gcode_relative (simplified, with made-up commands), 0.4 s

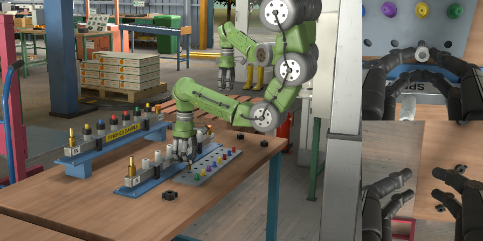R 433 -496 204, 0 0 -100, 0 100 0, 28, tips 18 -22 147, 18 21 147, -18 21 147, -18 -21 147. L 410 127 55, 0 0 -100, 13 99 0, 16, tips 18 15 147, 18 -17 146, -18 -7 144, -18 5 144. Base. Camera -148 1669 633, 34 -91 -26, -94 -35 0

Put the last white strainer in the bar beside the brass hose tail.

T1 G91 G1 X0.0 Y0.0 Z0.0 A0.0 B0.0 C0.0 S27.9
T2 G91 G1 X49.9 Y35.0 Z64.6 A0.0 B-0.1 C-0.5 S0.8
T2 M100 (thumb) 0.0 -2.3 -1.1
T2 M100 (index) 0.0 3.0 -1.0
T2 M100 (middle) 0.0 3.3 -1.2
T2 M100 (ring) 0.0 -2.2 -1.1
